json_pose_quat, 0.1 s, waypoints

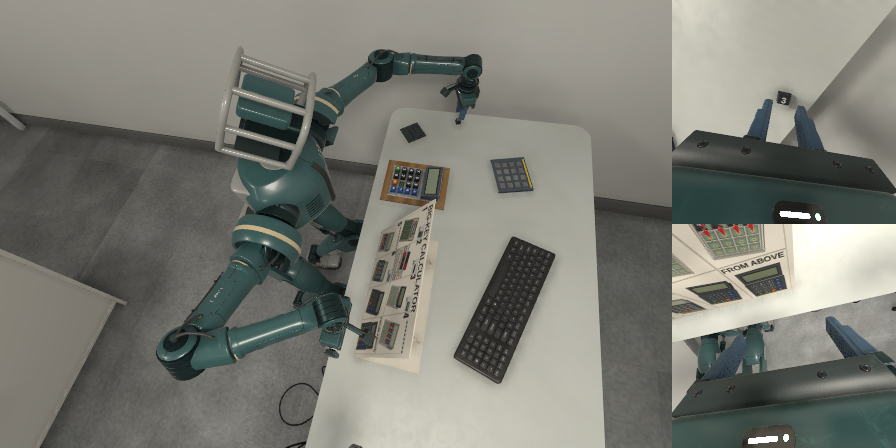R 277 -365 186, 0 0 -100, 0 -100 0, 110. L 493 549 51, 0 -1 -100, -32 95 -1, 32. Base. Camera 423 -514 1134, -22 41 -88, 96 26 -12
{"right": {"position": [0.277, -0.365, 0.186], "rotation": [0.000, -1.000, 0.000, -0.001], "gripper": 0.110}, "left": {"position": [0.493, 0.549, 0.051], "rotation": [0.002, 0.164, -0.986, 0.003], "gripper": 0.032}, "base": [0.000, 0.000, 0.000]}

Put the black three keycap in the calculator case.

{"left": {"position": [0.493, 0.548, 0.050], "rotation": [0.000, 0.164, -0.986, 0.001]}}
